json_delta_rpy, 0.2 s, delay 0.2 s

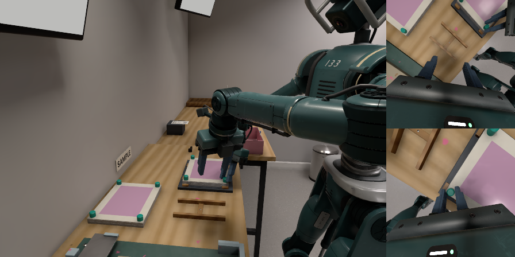R 404 -14 48, 22 21 -95, 71 -71 0, 21. L 442 195 182, 16 -31 -94, -88 -48 1, 62. Base. Camera 417 831 482, 12 -95 -28, -99 -12 0

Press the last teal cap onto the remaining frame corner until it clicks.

{"right": {"position": {"x": 0.0, "y": 0.0, "z": 1.7}, "grip": 0.00}}
